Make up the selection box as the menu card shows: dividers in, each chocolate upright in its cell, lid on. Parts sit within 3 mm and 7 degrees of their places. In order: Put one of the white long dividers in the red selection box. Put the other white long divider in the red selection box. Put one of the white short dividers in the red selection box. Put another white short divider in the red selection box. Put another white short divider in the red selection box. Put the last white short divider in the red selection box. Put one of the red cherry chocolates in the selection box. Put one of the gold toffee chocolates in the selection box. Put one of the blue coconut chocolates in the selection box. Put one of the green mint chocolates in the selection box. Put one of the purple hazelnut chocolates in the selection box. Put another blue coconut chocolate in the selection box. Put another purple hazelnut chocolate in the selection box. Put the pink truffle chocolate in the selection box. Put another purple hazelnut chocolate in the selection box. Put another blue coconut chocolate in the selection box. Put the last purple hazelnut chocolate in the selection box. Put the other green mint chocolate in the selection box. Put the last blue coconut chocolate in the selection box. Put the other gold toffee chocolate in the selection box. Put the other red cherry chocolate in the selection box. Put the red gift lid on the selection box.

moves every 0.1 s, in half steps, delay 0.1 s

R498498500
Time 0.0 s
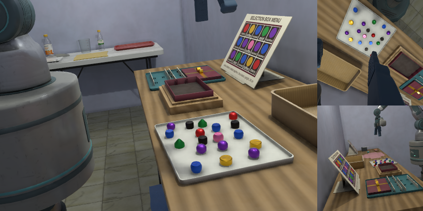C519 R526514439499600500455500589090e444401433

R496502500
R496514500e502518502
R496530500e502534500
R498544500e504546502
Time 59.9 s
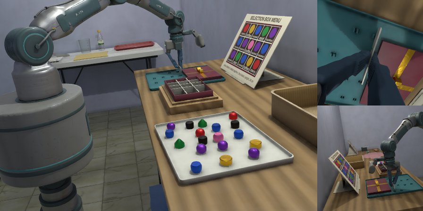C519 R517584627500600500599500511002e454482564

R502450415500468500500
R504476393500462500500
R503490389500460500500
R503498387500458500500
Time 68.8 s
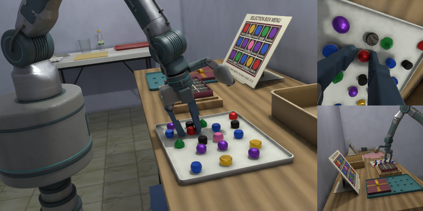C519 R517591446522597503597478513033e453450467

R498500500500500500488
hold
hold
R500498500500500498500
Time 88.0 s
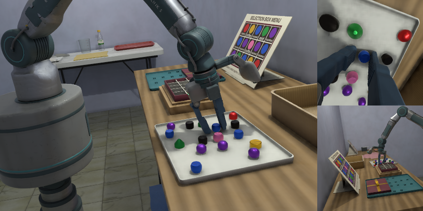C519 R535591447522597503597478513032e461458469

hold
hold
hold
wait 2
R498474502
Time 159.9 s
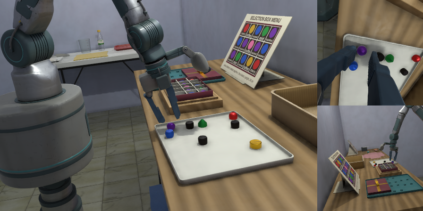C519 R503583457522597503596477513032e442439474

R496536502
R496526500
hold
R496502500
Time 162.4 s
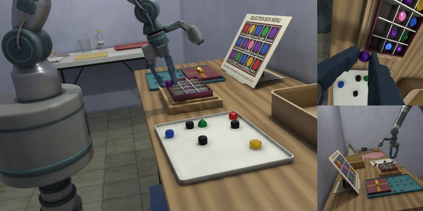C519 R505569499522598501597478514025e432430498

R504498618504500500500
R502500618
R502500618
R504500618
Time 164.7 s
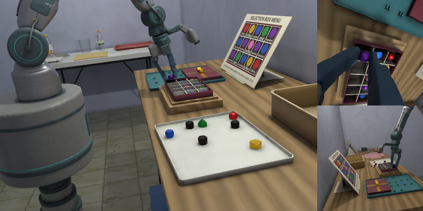C519 R508576546522597503597477513025e440437521

R498500500500500500510
hold
hold
hold
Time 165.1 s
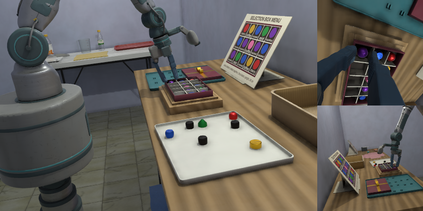C519 R508577546522597503597477513034e441438521

hold
R496500498500500500494
hold
hold
hold
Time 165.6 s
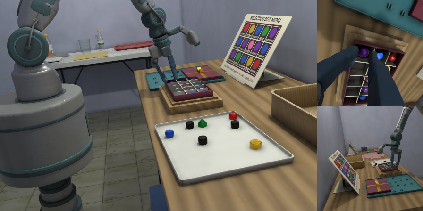C519 R508577545522598503597478513028e441438521

hold
R498474498
R501454490500496500500
R508450459500482498500
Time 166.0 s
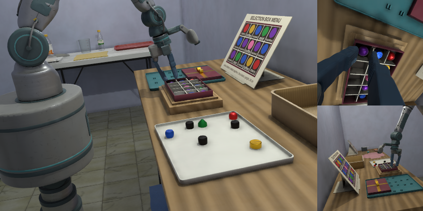C519 R508574545522597503597478514028e440437521

R515466424500468500505
R518484400500460500500
R522494391500456500500
R522498391500456500500
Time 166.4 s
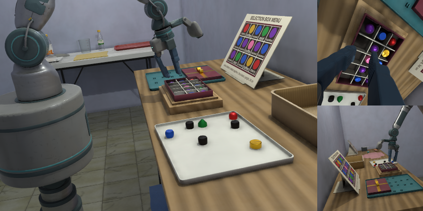C519 R511569527521597509589477539033e437433508

R520498392498456500500
R520498392498454498500
R520498392498454498500
R520498392498454498500
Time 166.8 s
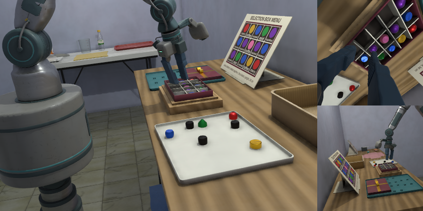C519 R515569507518597515575477562033e440434499

R518498394498454500500
R518498394498456500500
R518498394498456500500
R520504394498456500500
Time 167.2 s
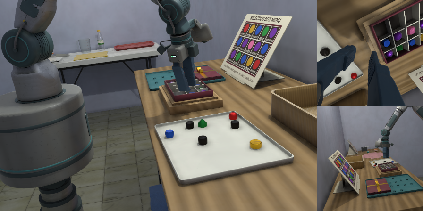C519 R520569482511597520547477585033e446440484

R518514398498458500500
R514540412498464500500
R509564433498472498500
R504568463498484498500
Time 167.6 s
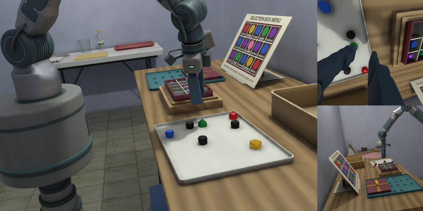C519 R523575464506597522525477594033e452446475

R501552486
R498526498
hold
R498498500500500500500
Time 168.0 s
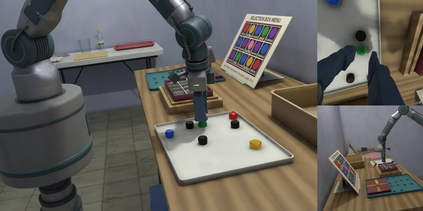C519 R524584461505597522521477595033e458453471

hold
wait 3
R496496502
hold
R496496502
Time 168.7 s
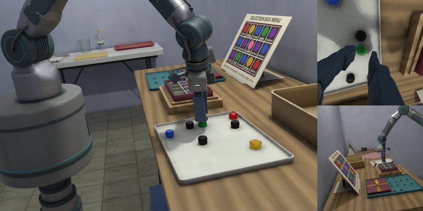C519 R524584461505597522520477595033e458454471

hold
hold
R498516500
R498534498
R498538498
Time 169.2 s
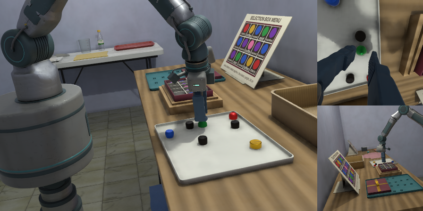C519 R524585461505597522520477595033e458454471

R498524498
R498510498
hold
hold
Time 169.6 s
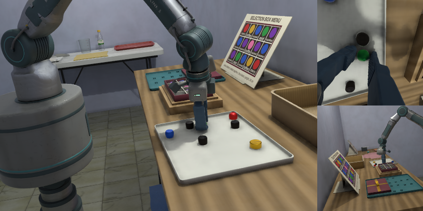C519 R524591461505597522521477595032e461457469

hold
hold
R498500500500500500489
hold
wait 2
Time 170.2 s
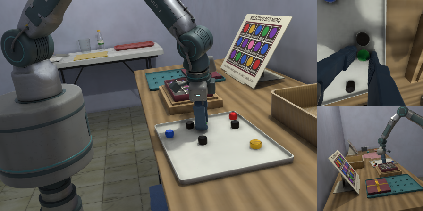C519 R524591460504598522521478595028e461458469

hold
hold
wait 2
R498474502
R496446504
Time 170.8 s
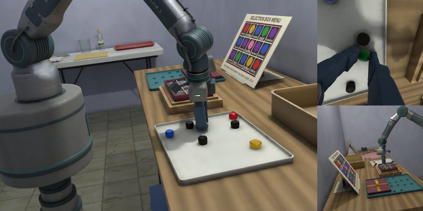C519 R524590460504597522521477595025e460457470

R493414515500506498500
R491402531500514500500
R486414562500526500500
R483438588502538502500
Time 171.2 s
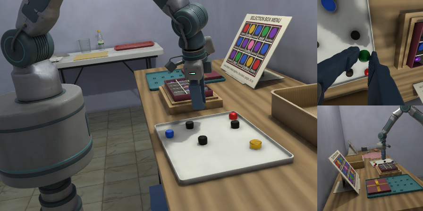C519 R523574465507597521527478594025e453448474

R478466605502548500500
R477484609502552500500
R475496613502552500500
R475498613502552500500
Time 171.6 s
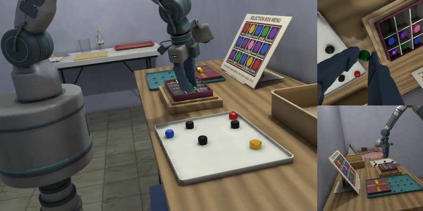C519 R519569486513597518558478578025e445439486

R475498613500552500500
R475496613500552500500
R475496613502552500500
R475498613502552500500
